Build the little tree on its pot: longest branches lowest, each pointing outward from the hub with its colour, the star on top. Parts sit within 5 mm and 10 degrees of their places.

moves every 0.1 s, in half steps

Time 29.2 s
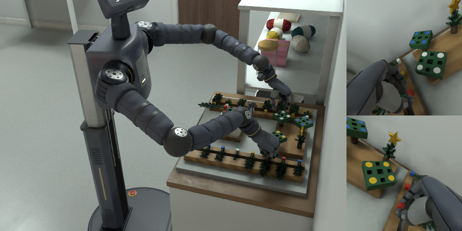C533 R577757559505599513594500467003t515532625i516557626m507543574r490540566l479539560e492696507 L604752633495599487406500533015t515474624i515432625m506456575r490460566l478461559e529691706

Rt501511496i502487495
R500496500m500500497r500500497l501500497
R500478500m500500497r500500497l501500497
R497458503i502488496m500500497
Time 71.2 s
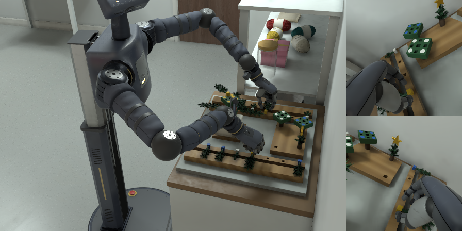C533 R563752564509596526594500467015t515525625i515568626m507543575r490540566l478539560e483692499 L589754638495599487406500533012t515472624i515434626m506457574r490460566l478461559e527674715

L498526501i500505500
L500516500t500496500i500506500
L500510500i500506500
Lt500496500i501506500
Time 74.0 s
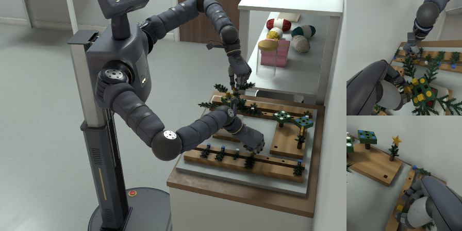C533 R563752564509596526594500467015t515525625i515568626m507543575r490540566l478539560e483692499 L550713614492600495454500589002t515466624i516443626m507455563r490457556l478458551e524655715

L500504500
hold
hold
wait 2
L500502500498500501500
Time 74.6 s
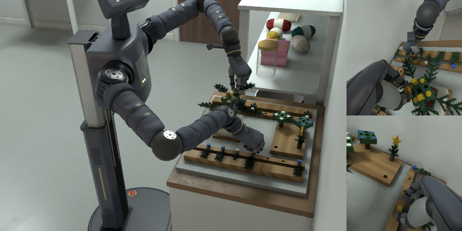C533 R563752564509596526594500467015t515525625i515568626m507543575r490540566l478539560e483692499 L550713614491600495454500589002t515466624i516443626m507455563r490457556l478458551e524655715

L500506500
L500508500
L500510500
L500510500
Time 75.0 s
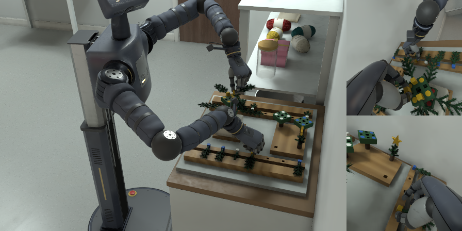C533 R563752564509596526594500467015t515525625i515568626m507543575r490540566l478539560e483692499 L551715614491599494454501589002t515466624i516443626m507455563r490457556l478458551e524656715

L500510500
L500510500
L500510500
L500512500
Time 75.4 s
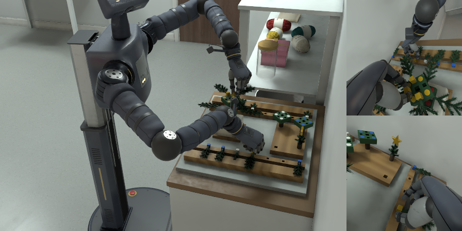C533 R563752564509596526594500467015t515525625i515568626m507543575r490540566l478539560e483692499 L551717614491599494454501589002t515466624i516443626m507455563r490457556l478458551e525657715

L500512500
L498508501
L498504501
hold
hold
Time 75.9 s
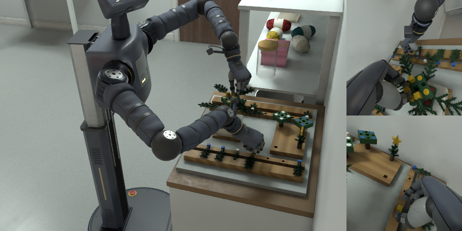C533 R563752564509596526594500467015t515525625i515568626m507543575r490540566l478539560e483692499 L551719614491599494454501589002t515466624i516443626m507455563r490457556l478458551e525658715

R499514498t500507500i500494500 Lt501494498i501506498
R499526498 Lt501500500i500501500
R497526499t500506500i500494500 Lt500502500i500499500
R499518498t500505500i501494500 L500502500t500503500i500497500
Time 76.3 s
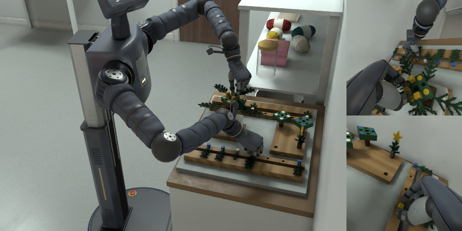C533 R563756564509596526594500467006t515531625i515563626m507543575r490540566l478539560e483694499 L551719614491599494454501589004t515467624i516442626m507455563r490457556l478458551e525658715

R500510500t500505500i501494500 Lt500504500i500496500
Rt500505500i501494500 L500496500t500507500i499490500m500500502r500501502l500501501
Rt500502499i500497499 L500482500t500515500i499484500m500499504r500504503l501503503
Rt501506497i501493497m500500498r500500499l500500499 L506468498502500499500t500521500i499478499m500500505r500501505l501502505
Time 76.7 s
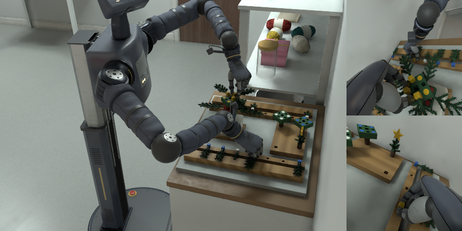C533 R563757564509596526594500467002t515534625i516559626m507543575r490540566l478539560e483695499 L550718614491599495454501589017t515475624i515432626m507455565r490459557l478460552e525658715

Rt501510496i502489495m500500497r500500497l501500497 L527466491502500495500t500523500i500477500m500502508r500501504l501501503
Rt501513496i502488496m500500497 L549472483506500492500t500515500m500502507r500500506l500500502e511480471
Rm500500497r500500497 L576478476508500487500i500492500r500501505l500500502e520482453
R499496498t502512497m500500497r500500497l501500498 L595486470509502482500r500500504e526492440
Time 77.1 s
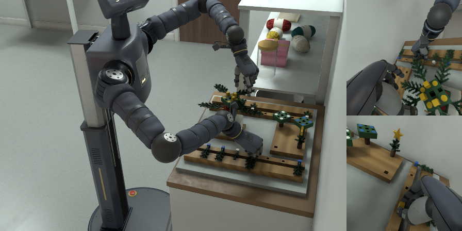C533 R563757564509596526594500467001t514535624i516558626m507543571r490540563l479539557e483695499 L561711611497600498454500589049t515497624i515410626m507457573r490460564l478461556e527654709

R499482498t502511497m500500497l500500498 L605502468510502480500r500500502e527500436
R498460501498502501500m500500497r500500497l500500498 L608514470509502478500m500500501l501500502e526508434
R491434511498508501500m500500497r500500497l500500498 L607524474511502477500e525516432
R478418522498516501500 L604536477509500478500e524524433
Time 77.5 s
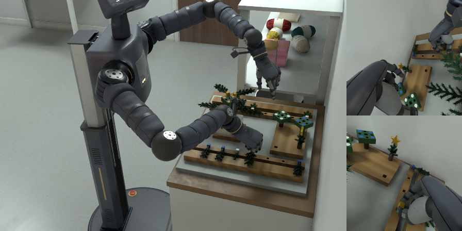C533 R562749564510596525594500465001t515535624i516558626m507544568r490540560l479539554e483691499 L584713605511599506456500590050t515498624i515409626m507457574r490460566l479461558e533656695

R462414536496526501500m500500497r500501497l500501498 L601546480509500478500l500500501e520532434
R448418547495532504500 L597556482509502478500l500500501e517540433
R442422558495534504500 L595564482509502478500e515550432
R441428562495536504500m500501498r499501499l500501499 L592570485509502478500e513554426
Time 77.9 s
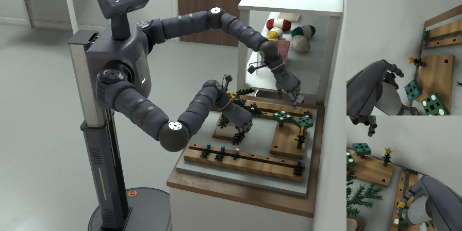C533 R552732573514597520584500446001t515535624i516558626m507544565r490541557l479540552e491686503 L605724601526596513456499590050t515498624i515409626m507457574r490460566l479461559e537664680

R445432569495538504500e575472576 L580574487508500480500
R450434576497538503500e578446594 L566574490505500484500
R461438585497538503500m500501499r500502499l500501499e579418606 L542562494502500489500
R472444590498538505500e567402621 L521546499502500493500
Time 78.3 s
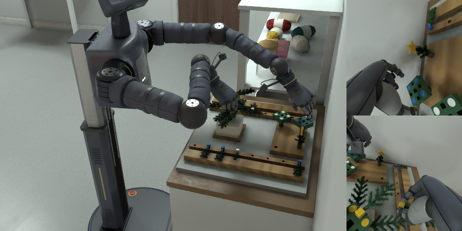C533 R542718588517598514566499425002t515535624i516558626m507545563r490542556l478542551e506675522 L619738599535592517457500590050t515498624i515409626m507457574r490460566l479461559e538675667

R484454594498538505500e552412628 L507528502
R496462592499538503500e535420628
R505480576498530501500e520440603
R507498552500520500500e509462575
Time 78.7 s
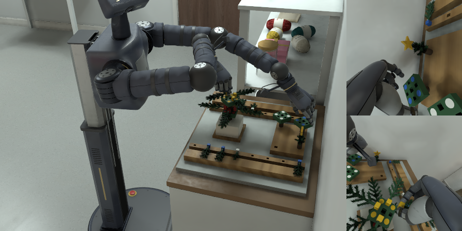C533 R541710607518598508544499410002t515535624i516558626m507546563r490543556l478542551e514658547 L621742600537591517457500590050t515498624i515409626m507457574r490460566l479461559e537678666

R506510525501510502500e502478537 L499500498
R504514507e499486515
R502514499e498488505
R499510498e497490499
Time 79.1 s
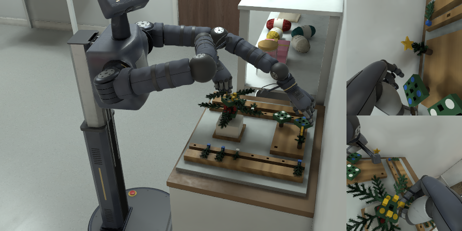C533 R542713610518598507540499408002t515535624i516558626m507546563r490543556l478542551e514654552 L621742599537591518457500590050t515498624i515409626m507457574r490460566l479461559e537679666

Re498492501
hold
hold
hold
hold
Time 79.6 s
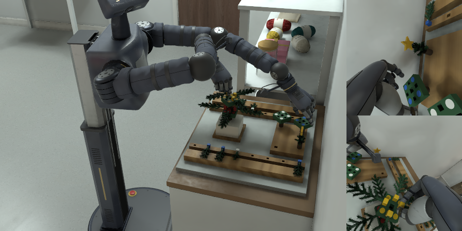C533 R542713610518598507540500408002t515535624i516558626m507546563r490543556l478542551e514653552 L621742599537591517457500590050t515498624i515409626m507457574r490460566l479461559e537678666

R498500501501500497500
R496500499502500495500e497492492
R492500496504500494500e495484491
R494500496504500494500e494480494
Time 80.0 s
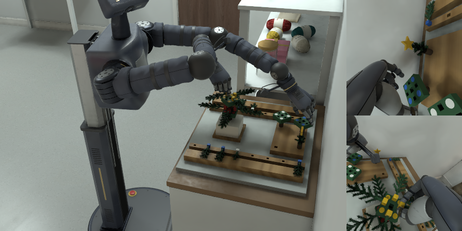C533 R541713609521597510540500408002t515535624i516558626m507546563r490543556l478542551e513652551 L621742600537591517457500590050t515498624i515409626m507457574r490460566l479461559e537678666

R497502499e494482502
R498504501e496484506
R498504501e496484506
R500504500e496484506
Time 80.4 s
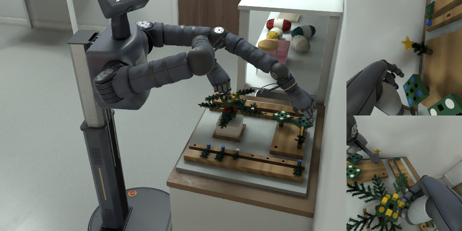C533 R541714609522597510540500408002t515535624i516558626m507546563r490543556l478542551e512648552 L621742600537591517457500590050t515498624i515409626m507457574r490460566l479461559e537678666

R500506500e496486508
R500508500e498492505
R500510500e501502504
R500510500
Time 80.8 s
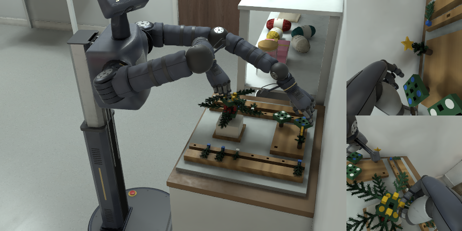C533 R541716609522597510540501408002t515535624i516558626m507546563r490543556l478542551e512647553 L620742599537591517457500590050t515498624i515409626m507457574r490460566l479461559e537678666

R500510500
R497512499
R498510501
R500506500
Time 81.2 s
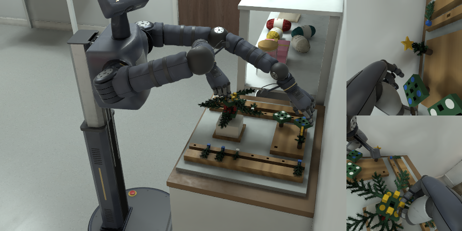C533 R541718609522597510540501408002t515535624i516558626m507546563r490543556l478542551e512648553 L620742599537591517457500590050t515498624i515409626m507457574r490460566l479461559e537678666

hold
hold
hold
hold
Rt502508497i502491497 L501514502t500496500i500503500
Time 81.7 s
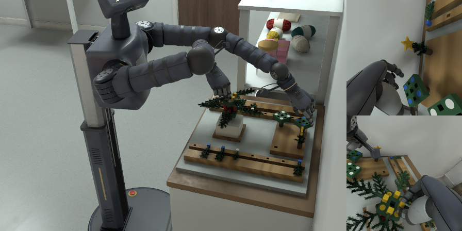C533 R541718609522597510540501408002t515535624i516558626m507546563r490543556l478542551e512648553 L621742599537591517457500590050t515498624i515409626m507457574r490460566l479461559e537678666

Rt500503499i500497499 L503528501t500495500i500504500
Rt500499500i500501500 L500530500t500495500i500504500
Rt500498500i499502500 L500520500t500496500i500504500
Rt500497500i500503500 L500510500t500496500i500504500
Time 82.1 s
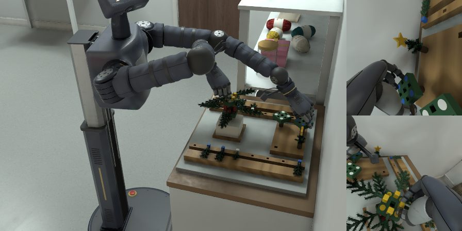C533 R541718609522597510540501408005t515533624i516560626m507546563r490543556l478542551e512648553 L621747600537591518457500590042t515492624i515414626m507457574r490460566l479461559e537682665

R498496501t500496500i499504500 Lt500496500i500504500
R499480498t500492500i499509500m500498503r500498504l501498503 Lt500496500i500504500
R498464494500496500500t500494500i499507500m500499504r500499503l501497505 Lt500496500i500504500
R491464473500486500500m500500506r500498507l500499503 Li500505500
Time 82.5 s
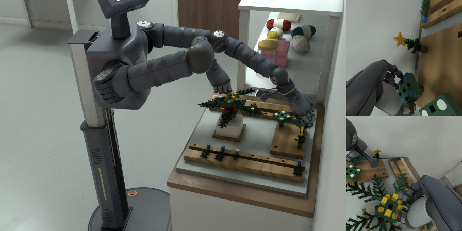C533 R541713609521597511542501409015t515526624i515568626m507544566r490542559l478540554e511646552 L621748600537591517457500590035t515488624i515419626m507457574r490460566l479461559e537682664

R484474448500474500500m500500504r500499504l500499505 Lt500501500i500501500
R477490419499466498500m500498505r500500504 Lt500497500i500504500m500500499
R471508402501460497500m499498504r500500502l501499504e448494372 Lt501492499i501508499m500500497r500500498l500500498
R467526397501458497500r500500502e435508364 Lt501488499i501511499r500500497l501500497
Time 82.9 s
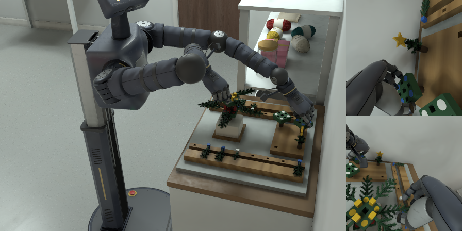C533 R536713591519597516564500423015t515525624i515569626m506542572r490541564l479539559e504643531 L621748600537591517457500590034t515487624i515420625m507456572r490460565l479461558e537682664

R468540401501460497500m500500502r500500502e427528366 L499496498m500500497
R474560412502460499500m500501502r500500502e424546376 L500478500t500487499i501512499m500500497r500500497l501499497
R482574424502460499500r500499501e423558393 L496456501500502500500m500500497r500500497
R494590445502462499500e439566419 L477436506500508500500m500500497l500500498
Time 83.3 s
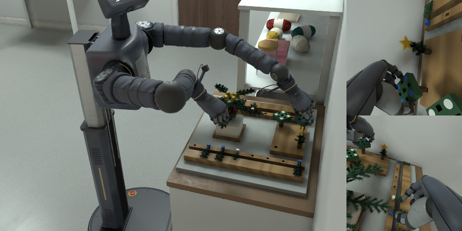C533 R531726574514596523584500446016t515525624i515569626m506543574r490540566l479539559e489652504 L620742599537591517458500591033t515487624i515420626m507456569r490460561l479460555e537679666

R506600468501464497500e461570448 L453426510500514500500m500500497r500500497l500500498
R518602496499468498500e496562482 L429422516500520500500
R522594514499474498500e519554506 L412426520500526500500m500500497r500499497l500499498
R518574517500484500500 L401430519501530502500
